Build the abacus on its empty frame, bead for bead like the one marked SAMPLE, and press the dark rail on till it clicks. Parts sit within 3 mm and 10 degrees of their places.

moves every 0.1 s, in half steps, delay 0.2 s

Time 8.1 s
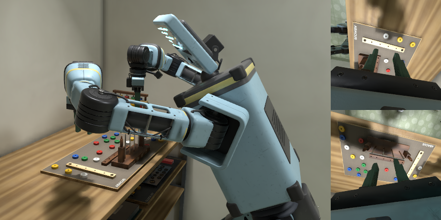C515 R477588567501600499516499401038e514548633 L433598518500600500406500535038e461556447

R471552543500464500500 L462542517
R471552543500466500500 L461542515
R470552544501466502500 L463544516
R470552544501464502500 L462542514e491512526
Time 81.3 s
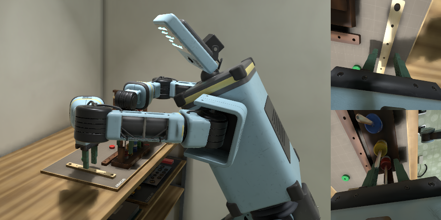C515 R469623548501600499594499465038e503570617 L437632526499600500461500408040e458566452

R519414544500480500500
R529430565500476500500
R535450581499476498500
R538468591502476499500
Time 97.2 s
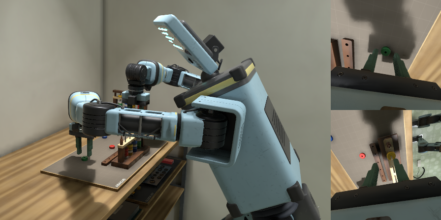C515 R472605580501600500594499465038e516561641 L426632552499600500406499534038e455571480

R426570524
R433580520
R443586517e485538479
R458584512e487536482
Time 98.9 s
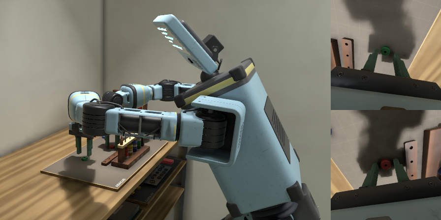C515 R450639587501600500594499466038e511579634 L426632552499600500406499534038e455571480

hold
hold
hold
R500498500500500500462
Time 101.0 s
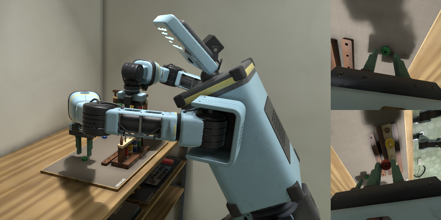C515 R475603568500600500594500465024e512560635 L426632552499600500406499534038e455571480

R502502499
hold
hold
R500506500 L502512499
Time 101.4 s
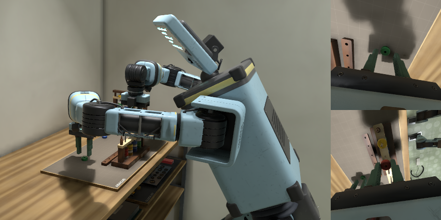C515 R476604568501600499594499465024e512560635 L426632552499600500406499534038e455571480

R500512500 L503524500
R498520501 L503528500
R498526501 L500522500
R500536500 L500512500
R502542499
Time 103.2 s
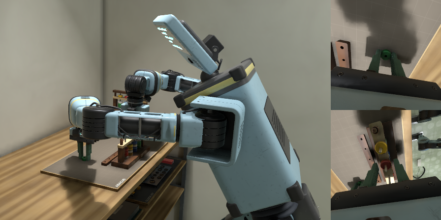C515 R477615568501600499594499465038e512567636 L426637552499600500406499534024e455574480

R477442528 L535446504
R456474556 L551444507
R442506573 L557448509
R437524580 L560448509
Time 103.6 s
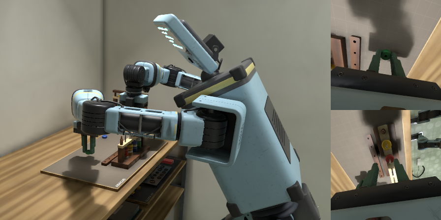C515 R472605573501600499594499465038e513561637 L433627553499600501406499534024e455568478

R437536580 L562450508
R437540577e508516512 L562450508e501466502
R437544577 L563450509
R437544577 L563452509
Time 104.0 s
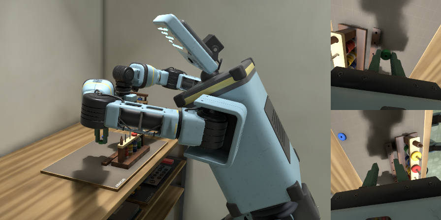C515 R457613592501600499594498465038e515565641 L448615555499600501406498534024e456562477

R439550576 L564454511
R439552573 L566456509
R442556571 L565462508
R447558564 L560468509e507474515
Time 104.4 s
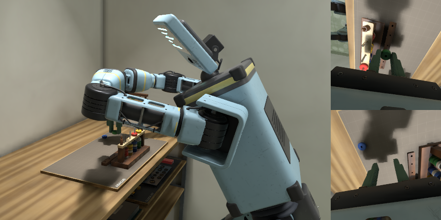C515 R445622607502600499594498465038e514571639 L460606556499600501406499534024e457556479

R456554551 L549484508e506480513
R470546533 L536496506
R485528516 L520502502
hold
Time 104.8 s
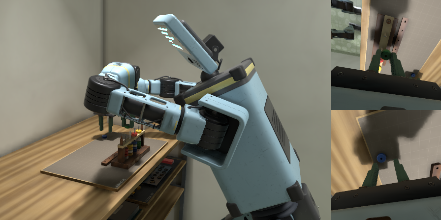C515 R436633618501600499594498465038e511576634 L471602558499600501406499534024e458552482

L500500500
hold
R498502501 L500502500
R498512501 L500506500
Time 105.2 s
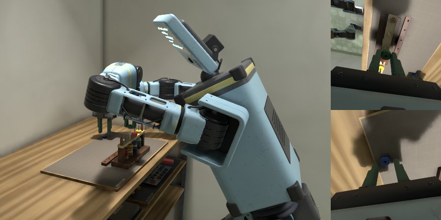C515 R436635618501600500594499465038e511577634 L472602558499600501406499534024e458552482

R498522501 L498514501
R500524500 L498522501
R499522498 L500528500
L500534500
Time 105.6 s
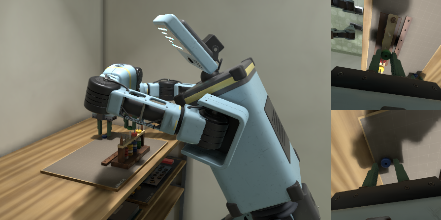C515 R436638619501600500594499465038e511579634 L472605558499600501406499535024e458554482

L500540500
R500500500 L500534500
L500522500
L500510500
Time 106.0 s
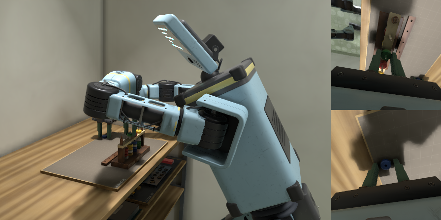C515 R435640619501600500594499465038e510579633 L472612558499600501406499534024e457558482

hold
hold
R500500500500500500462 L500500500500500500516
hold
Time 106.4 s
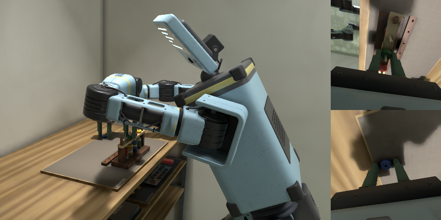C515 R435640619501600500594499465038e511579633 L472614558499600501406499534024e457559482

hold
hold
R502496496 L500496500
R510480478e505484509 L497478500
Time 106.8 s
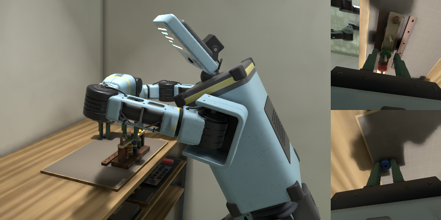C515 R436640618501600500594499465024e511579633 L472614558499600501406499534040e457559482

R522460455 L493460495
R534450432 L477456483e503474479
R541452415 L458462470
R543452408 L446464462
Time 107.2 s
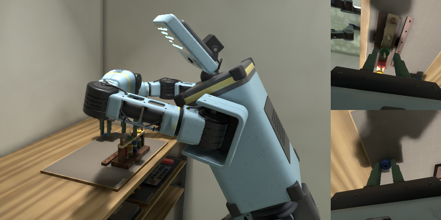C515 R440633610500600500594500465024e512575636 L470607557499600501406499535040e457555480

R544452407 L445464460
R544450407e491472487 L449462462
R545452409 L449462462
R544450407 L448462460
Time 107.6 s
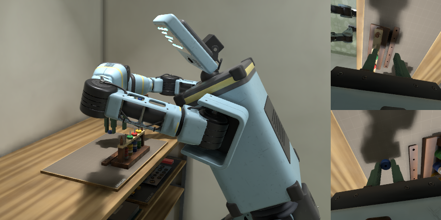C515 R450621588500600500594500465024e511571635 L457598548499600501406499535040e457553472

R543452408 L446464462e505486469
R544454407 L446464462e507484471
R544454407 L446466462e505490478
R544456407 L450472464e504492480
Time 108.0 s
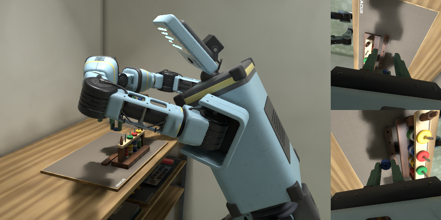C515 R458612570500600500594499465024e508565629 L447591540499600501406499534040e458550465

R544462410 L453478467
R537478423 L462490472
R527494443 L473502481
R514500470 L485504492
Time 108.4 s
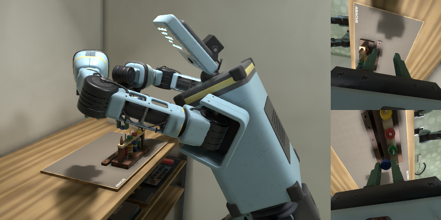C515 R467604552501600500594499465024e504561618 L437586533499600501406499535040e459549461

R505500490 L496502498
R500500500
hold
hold
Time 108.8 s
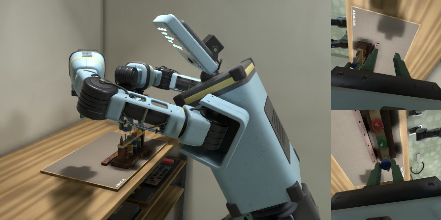C515 R469604548501600499594499465024e503560616 L435587532499600501406499534040e459550460

hold
R500508500
R500514500498500501500 L500500500
R500522500
R500528500
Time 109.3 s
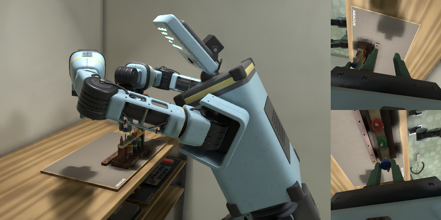C515 R469606548500600499594499465024e503561616 L435587532499600501406499534040e459550460

R500536500e498514501
R500540500e498516501
R500534500e500512503
R500522500e500512503
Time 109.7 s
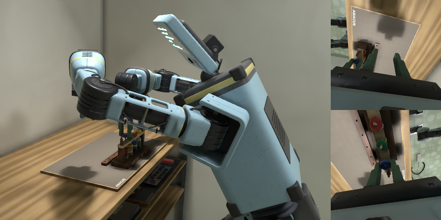C515 R469614548500600499594499465024e503565617 L435587532499600501406499534040e459550460

R500510500e499504498
R500504500e500500500
Re500500500
hold
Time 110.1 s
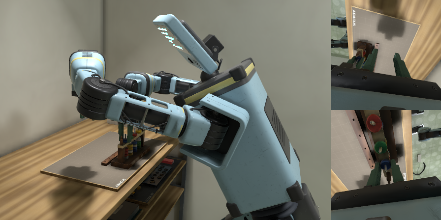C515 R469616548500600499594499465024e503566617 L435587532499600501406499534040e459550460

R500500500500500500525
hold
hold
hold
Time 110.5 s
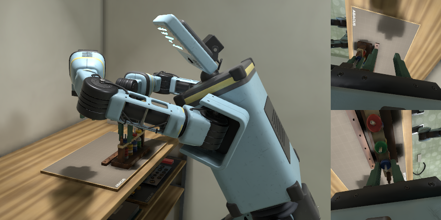C515 R469616548500600499594499465047e503566617 L435587532499600501406499534040e459550460

R498494501
R497468505
R490442513
R476440536
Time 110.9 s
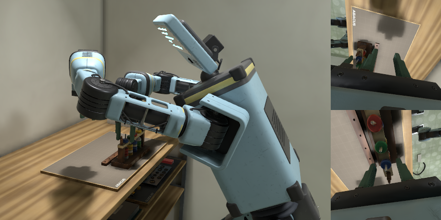C515 R469613548500600499594499465049e503565617 L435587532499600500406499534040e459550460

R460454558
R449484573502500499500
R450516571e509508526
R464556550e507526523
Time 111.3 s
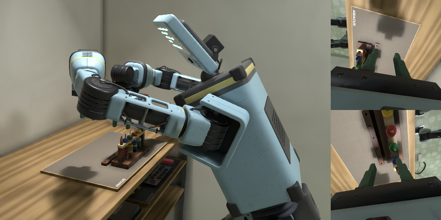C515 R460604561501600499594499465049e505561621 L435587532499600501406499534040e459550460

R479582528e500538513
R491594511
R497598503
R500590500
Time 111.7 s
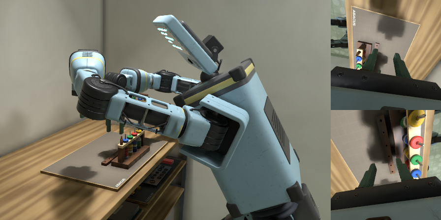C515 R456619566501600499594499466049e506568625 L435587532499600501406499534040e459550460

R498570501
R500540500
hold
hold
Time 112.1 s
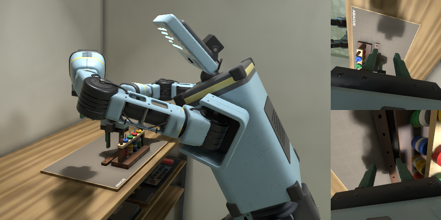C515 R456634566501600500594499466049e506577625 L435587532499600500406499534040e459550460

hold
hold
R500512503
R500522503
R501528502
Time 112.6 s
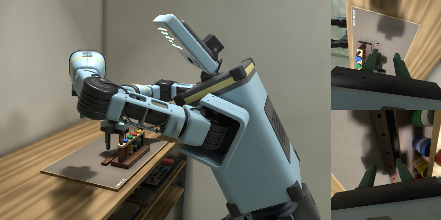C515 R456636567501600500594499466049e506578625 L435587532499600501406499534040e459550460

R500524500
R500514500
hold
hold
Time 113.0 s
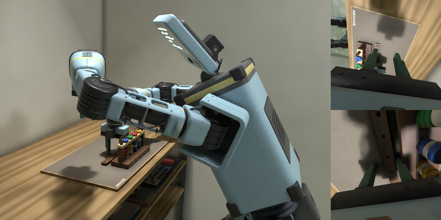C515 R456640567501600499594499465049e506580625 L435587532499600500406499534040e459550460

R500500500500500500460
R500500500500500500460
R500500500500500500460
hold
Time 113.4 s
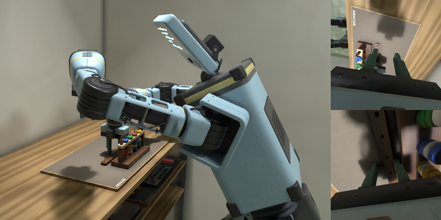C515 R456640567501600499594499466025e506580625 L435587532499600500406499534040e459550460

hold
hold
R500494500e499492498
R500464500e498474501
R500430500e498458501
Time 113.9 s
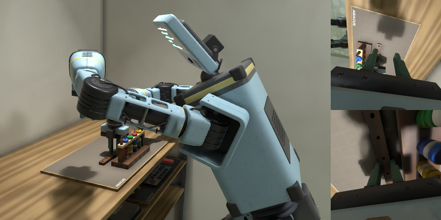C515 R456639567501600499594499466023e506580625 L435587532499600500406499534040e459550460

R507408499e500452503
R516400497e502448506
R529402494e505452509
R540408492e508450509
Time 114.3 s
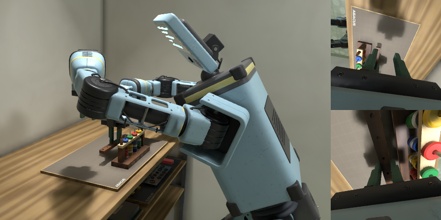C515 R458619566500600499594499465023e506570626 L435587532499600500406499534040e459550460

R555420487
R564438485
R561472488
R546498489
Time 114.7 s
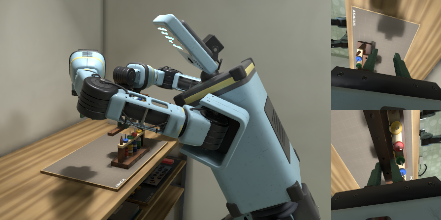C515 R468604564500600500594500465023e508561629 L435587532499600501406499534040e459550460

R525508495
R509504498
hold
hold
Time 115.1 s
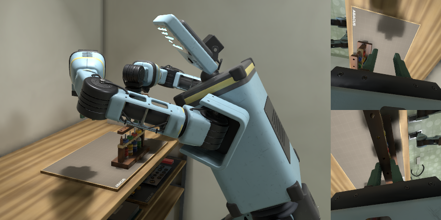C515 R475604563501600499594499465023e509561630 L435587532499600500406499534040e459550460

R500506500
R500512500
R500516500
R500518500
R498516501
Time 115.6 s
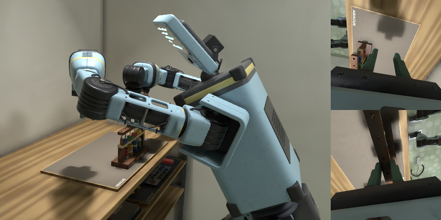C515 R475606563501600499594499465023e509562631 L435587532499600500406499534040e459550460

R498512501
hold
hold
hold
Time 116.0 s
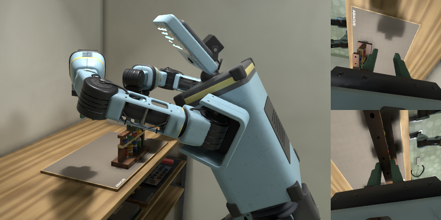C515 R475609563501600499594499466023e509564631 L435587532499600501406499534040e459550460

R500508500
R500514500
R500514500
R499514498
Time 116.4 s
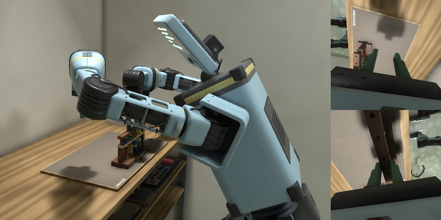C515 R475610563500600499594499466023e509564631 L436587532499600501406499534040e459550460

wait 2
R499508498
R499502498
R499500498
R499496498
hold
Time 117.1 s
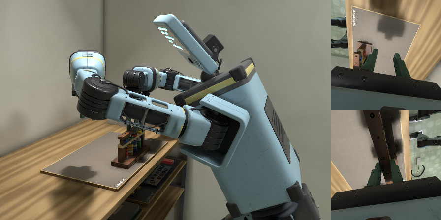C515 R475610563501600500594499466023e509564631 L435587532499600500406499534040e459550460

hold
R499496498500500500517
hold
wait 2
R500484506
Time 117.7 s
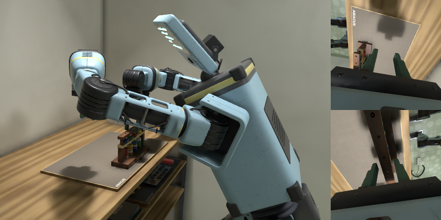C515 R474609563501600500594499466040e509564631 L435587532499600501406499534040e459550460

R499456514
R494440536e517464520 Le500500500
R489444564e531464539
R485454587e540458547
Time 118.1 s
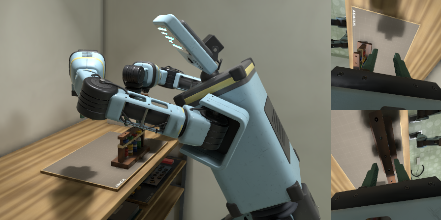C515 R473600568501600500594499466040e511560633 L435587532499600501406499534040e459550460

R484460595e544464549
R485464597
R485468597
R483472597e542476537
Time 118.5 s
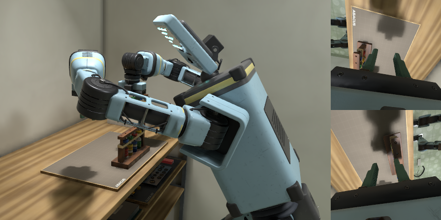C515 R470592588501600499594499465040e520553643 L435587532499600501406499534040e459550460

R483478597e541474533
R485488584e531492526
R488504566e521508521
R491508542
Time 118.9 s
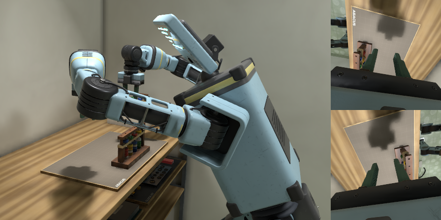C515 R467588607501600499594499466040e527550650 L436587532499600500406499534040e459550460

R497504518
hold
hold
hold
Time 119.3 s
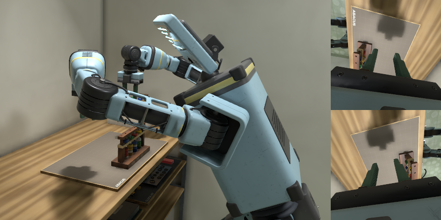C515 R466589611501600500594499466040e529551652 L435587532499600501406499534040e459550460

hold
hold
hold
hold
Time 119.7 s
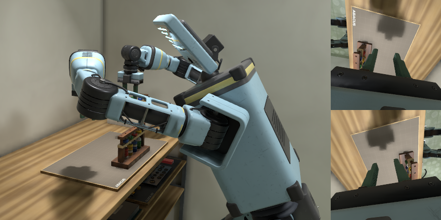C515 R466589611501600500594499465040e529551652 L435587532499600500406499534040e459550460

hold
hold
hold
hold
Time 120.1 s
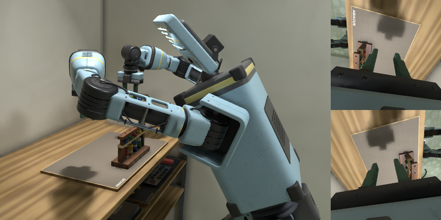C515 R466589611501600500594499465040e529551652 L435587532499600500406499534040e459550460

done
